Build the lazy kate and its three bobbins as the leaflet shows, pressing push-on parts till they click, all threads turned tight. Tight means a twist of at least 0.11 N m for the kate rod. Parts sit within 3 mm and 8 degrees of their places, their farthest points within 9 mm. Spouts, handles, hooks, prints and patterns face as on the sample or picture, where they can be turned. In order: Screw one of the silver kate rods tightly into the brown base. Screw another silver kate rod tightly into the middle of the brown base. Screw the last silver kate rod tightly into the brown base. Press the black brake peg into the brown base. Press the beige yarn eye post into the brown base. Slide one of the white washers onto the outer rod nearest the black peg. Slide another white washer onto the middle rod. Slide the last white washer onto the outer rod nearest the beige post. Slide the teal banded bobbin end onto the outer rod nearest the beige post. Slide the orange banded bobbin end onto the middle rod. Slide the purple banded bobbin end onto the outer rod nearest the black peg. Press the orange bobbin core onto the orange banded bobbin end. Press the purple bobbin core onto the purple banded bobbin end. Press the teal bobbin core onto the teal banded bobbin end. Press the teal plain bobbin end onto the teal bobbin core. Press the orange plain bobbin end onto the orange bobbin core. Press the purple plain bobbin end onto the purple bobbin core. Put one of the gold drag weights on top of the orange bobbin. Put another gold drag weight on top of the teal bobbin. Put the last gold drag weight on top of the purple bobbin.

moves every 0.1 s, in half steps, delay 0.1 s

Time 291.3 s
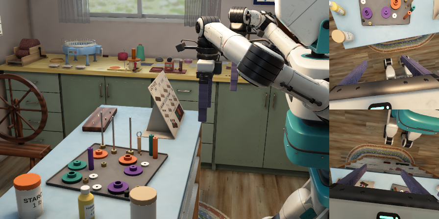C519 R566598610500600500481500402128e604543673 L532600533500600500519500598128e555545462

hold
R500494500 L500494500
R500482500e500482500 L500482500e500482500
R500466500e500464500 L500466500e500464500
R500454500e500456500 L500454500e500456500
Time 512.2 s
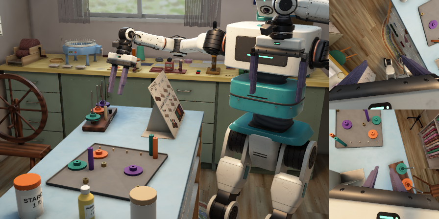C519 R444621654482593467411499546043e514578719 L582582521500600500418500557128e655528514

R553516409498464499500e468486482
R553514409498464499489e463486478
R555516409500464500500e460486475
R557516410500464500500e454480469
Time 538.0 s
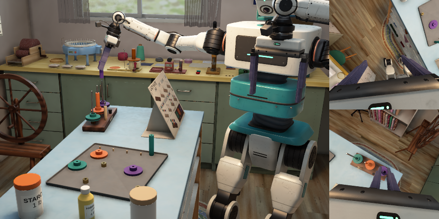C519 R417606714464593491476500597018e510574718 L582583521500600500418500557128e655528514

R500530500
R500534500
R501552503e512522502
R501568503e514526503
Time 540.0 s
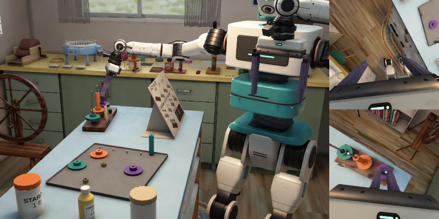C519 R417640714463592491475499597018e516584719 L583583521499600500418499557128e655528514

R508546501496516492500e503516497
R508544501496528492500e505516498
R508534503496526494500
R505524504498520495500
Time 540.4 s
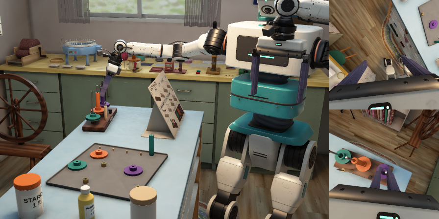C519 R417640714462592496487500599018e517585719 L583583521500600500418499557128e655528514

R502516505498514495500
R502508505497508497500
R502504507 L495498502
R500500506501502498514
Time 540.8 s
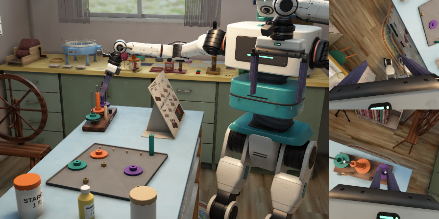C519 R417640714462593497495501600018e517585719 L582583521500600500418500557128e655528514

hold
R501500504500502500500
hold
hold
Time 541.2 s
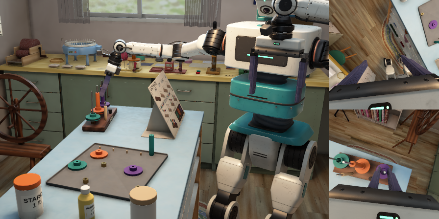C519 R417641715463593498497501600032e517584719 L581583522500600500418500557128e655528514

L503502499
hold
R501500498
hold
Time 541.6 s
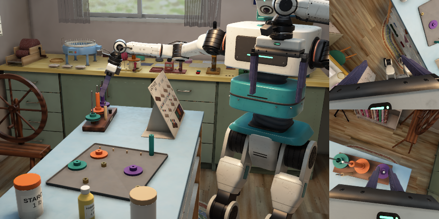C519 R417640715463593498497501600032e517584719 L582583521500600500418500557128e655528514

hold
hold
R500480500
R500458500e496492501
R500432500e490488499
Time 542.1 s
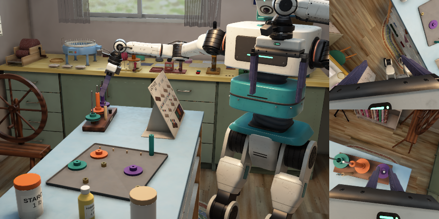C519 R417639715463593498497501600032e517584719 L582583521500600500418500557128e655528514

R501412496500498500500
R509410475500492500500
R517422451500486500500
R528454425501480498500e502500501
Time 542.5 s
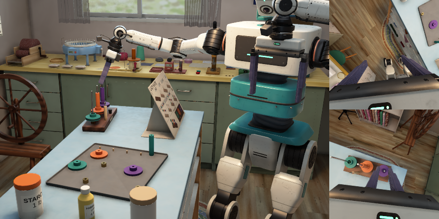C519 R418621713462593497494501600032e515580720 L582583521500600500418500557128e655528514

R538488405501476498500e508512501
R542508398500474500500e514514503
R542516398500472500500e512514502
R543518396498470499500e506512500
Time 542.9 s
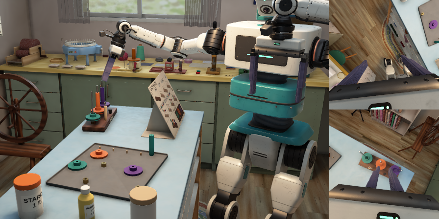C519 R426616693463593491477500597032e517581720 L582583521500600500418500557128e655528514

R545520397498470499500e504508499
R548520400498472499500e501504498
R550520401499472497500e493504495
R550520401498472499500e489500494
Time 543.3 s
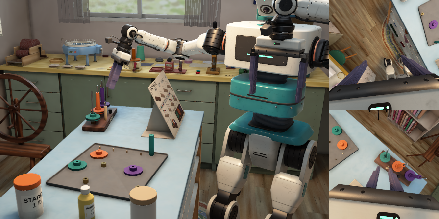C519 R436619671466593484456500590032e518582720 L582583521500600500418500557128e655528514

R550518401498472499500e487496495
R554516402498470499500e480494491
R555516405498470499500e475492487
R555516405498472499500e469488485
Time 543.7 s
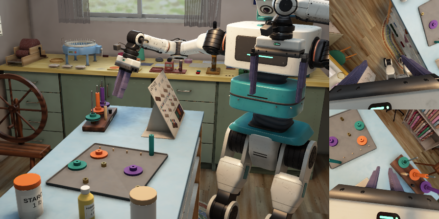C519 R447624649471593477437500578032e515582719 L582583521500600500418500557128e655528514

R557516405500472500500e462484480
R560516407500472500500e457480476
R560516409498472499500e453474471
R559520411498472499500e449470465
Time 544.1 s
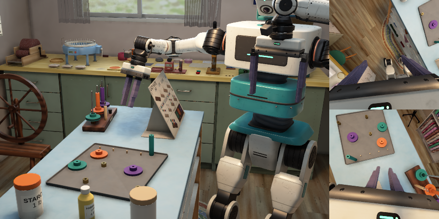C519 R460627627476593471422499562032e507578714 L582583521500600500418500557128e655528514

R561522411498472499500e445466457
R563526412498472499500
R562530416498474499500
R554530426498476499500
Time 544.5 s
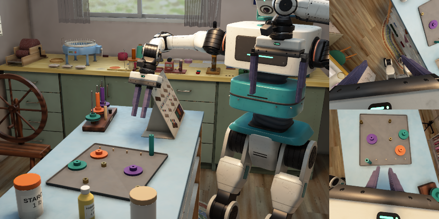C519 R474632607483593467410499544032e494570705 L582583521500600500418500557128e655528514

R545526438500480500500
R532518456500486500500
R521512471498490499500
R512506483
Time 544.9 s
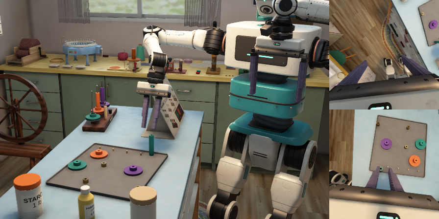C519 R484638594488593465405499530032e483561691 L582583521500600500418500557128e655528514

R505504491498498499500
R501502496
hold
R500500500
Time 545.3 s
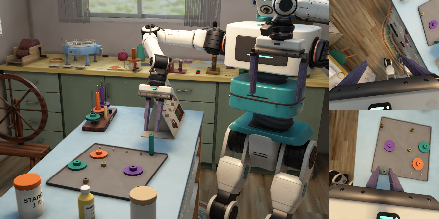C519 R486639591489593464404500528032e482560688 L582583521500600500418500557128e655528514

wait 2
R500516500
R500536500
R500550500
R500554500e493514485 Le500500500
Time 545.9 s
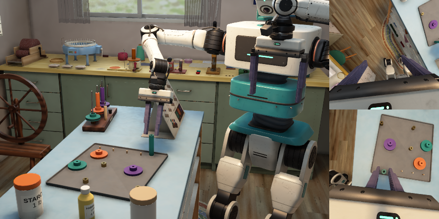C519 R486644591489593464404500528032e481561687 L582583521500600500418500557128e655528514

R500544500
R499530502
R500518500
R500512500
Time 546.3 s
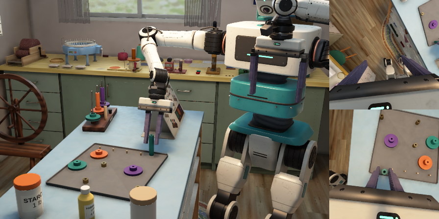C519 R486653591490593464404500528032e480563684 L582583521500600500418500557128e655528514

hold
hold
R500500500500500500468
hold
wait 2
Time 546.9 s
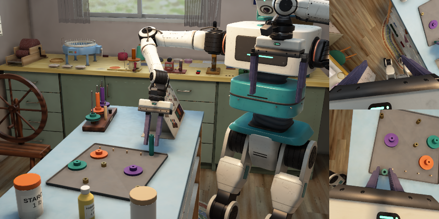C519 R486654591489593464404500528032e480563684 L582583521500600500418500557128e655528514

hold
hold
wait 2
R499482502
R497462503
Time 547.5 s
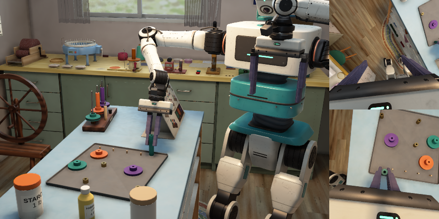C519 R486654591489593464404500528018e480563684 L582583521500600500418500557128e655528514

R485440512500502500500
R470428524500506500500
R451432538500510500500
R435444551502514501500
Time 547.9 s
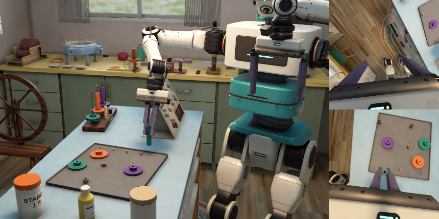C519 R483642594489592464405500530018e484563692 L582583521500600500418500557128e655528514

R426454559500516500500
R426460561500518500500
R424464564502518501500e534518537
R424466564502516501500e528518529
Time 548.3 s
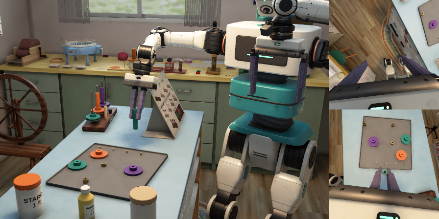C519 R467631607485592465409501541018e493565704 L582583521500600500418500557128e655528514

R425466567500518500500e524516521
R429466570502518501500e522512521
R431466569501518503500e518510515
R431466569499518502500e515510512
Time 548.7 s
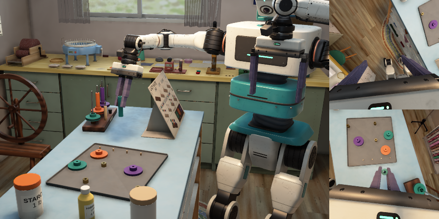C519 R451623622481593468415501553018e499569710 L582583521500600500418500557128e655528514

R430462571500516500500
R432462572502516501500
R434464572502518501500
R435468575502518501500e497504497
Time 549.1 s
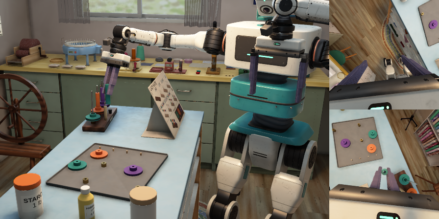C519 R435615638477593470422501563018e501570711 L582583521500600500418500557128e655528514

R437470577502518501500
R439472576501518503500
R446478568501514503500
R457484555502512501500
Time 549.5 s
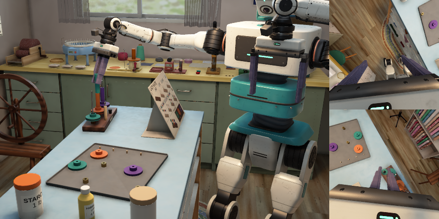C519 R421608655473593474432501573018e500570711 L582583521500600500418500557128e655528514

R470490538502510501500
R481496523
R492504510499502502500
R497506503
